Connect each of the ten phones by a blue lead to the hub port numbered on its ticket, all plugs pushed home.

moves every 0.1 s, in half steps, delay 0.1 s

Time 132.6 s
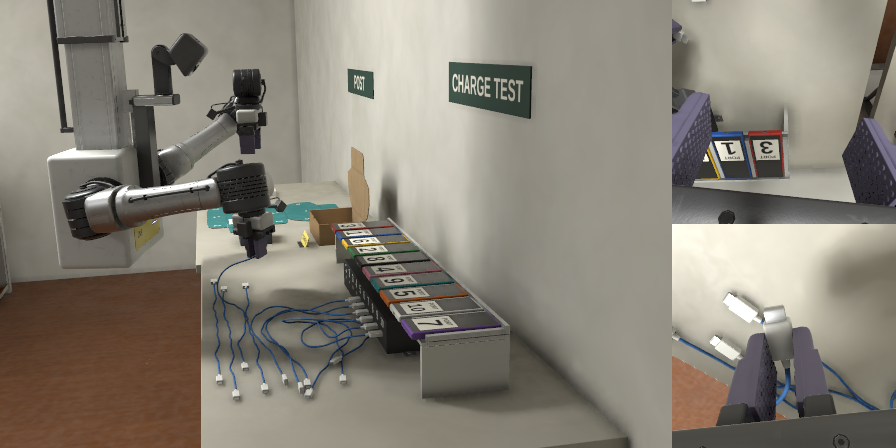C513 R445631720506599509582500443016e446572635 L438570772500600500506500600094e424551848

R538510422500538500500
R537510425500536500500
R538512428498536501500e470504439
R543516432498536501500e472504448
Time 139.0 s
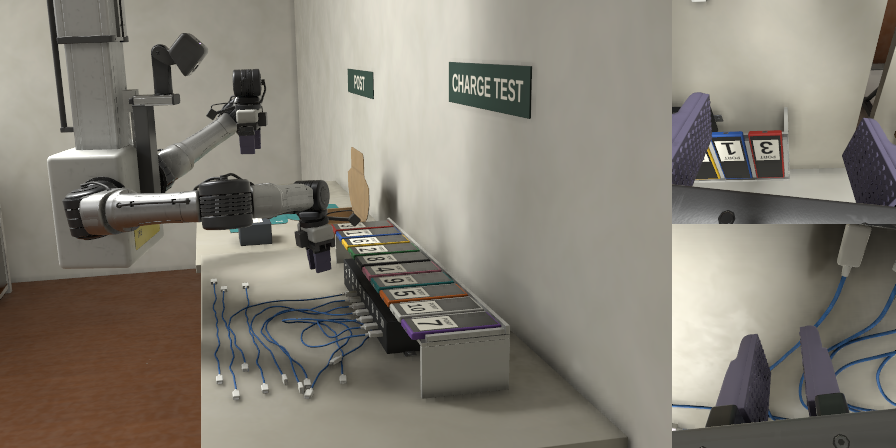C513 R481632697509599505550500414025e441575622 L438570772500600500506500600094e424551848

R449494539500464500500
R453498538500464500500e506492514
R454502536502462501500e508496517
R452504536501462502500e509500519
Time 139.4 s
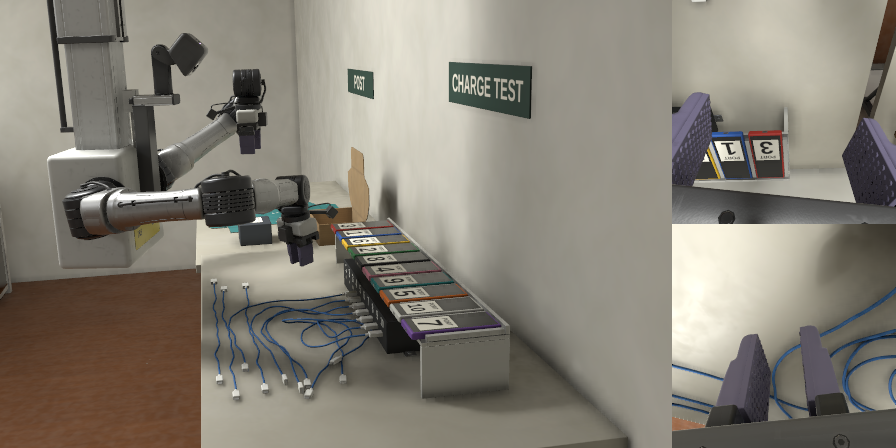C513 R470631705508599507572499431025e442574625 L438570772500600500506500600094e424551848

R451504538500464500500
R449506539500464500500
R448506541500464500500
R448508541500464500500
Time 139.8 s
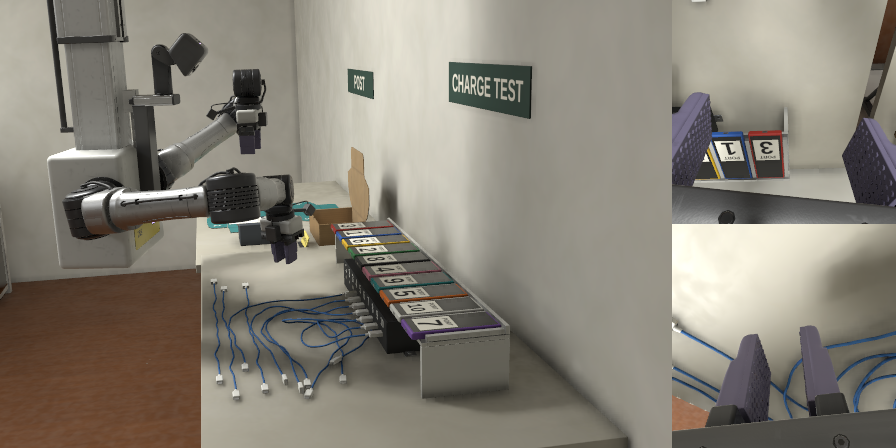C513 R459632714505599509589500454025e444574630 L438570772500600500506500600094e424551848

R449508539500464500500
R449508539500464500500
R449506539500464500500
R449506539501464502500
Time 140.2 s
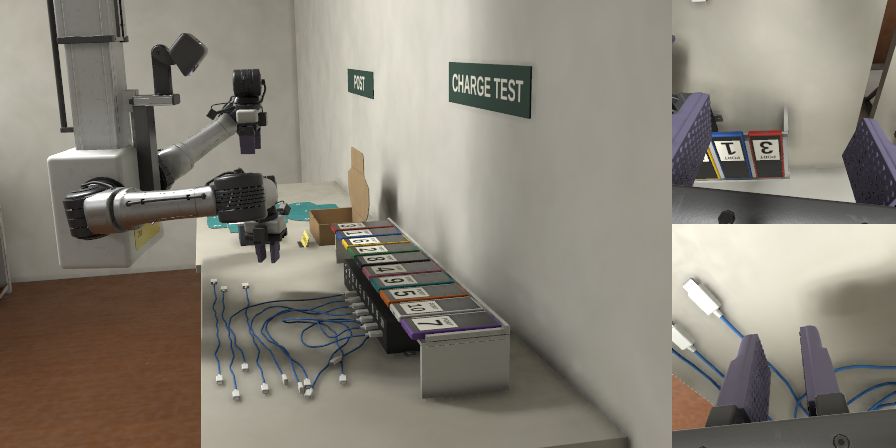C513 R448633722503599510598499480025e447575638 L438570772500600500506500600094e424551848

R449506539501464502500
R452506536500466500500
R459506532500470500500e509498538
R468506524500478500500
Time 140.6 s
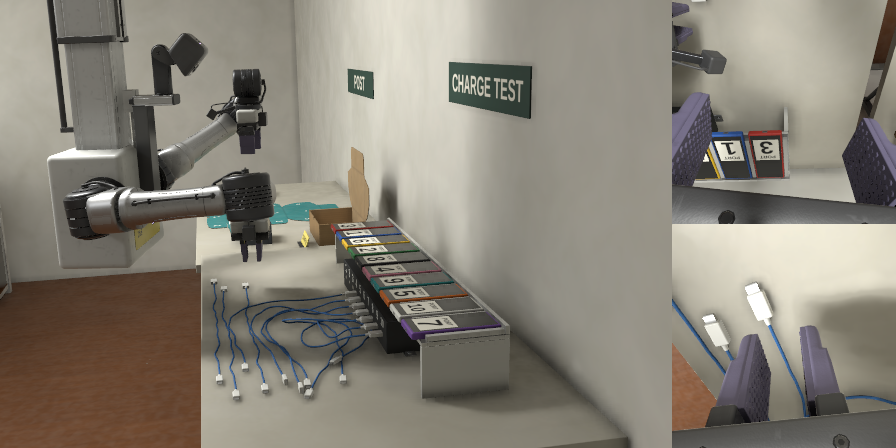C513 R437635730500599511600500506025e450576647 L438570772500600500506500600094e424551848

R478504517500484500500
R487502509500490500500
hold
hold
